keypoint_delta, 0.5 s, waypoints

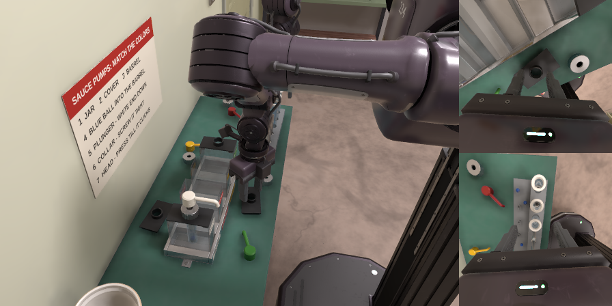R 142 551 960, 2 98 17, 100 0 -8, 69. L 55 653 649, 0 100 0, 73 0 69, 42. Base. Camera 1434, 0 63 77, 100 0 0

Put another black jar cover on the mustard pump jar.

R501500501498499497498501499 L501515501500500498500499498 B500500500
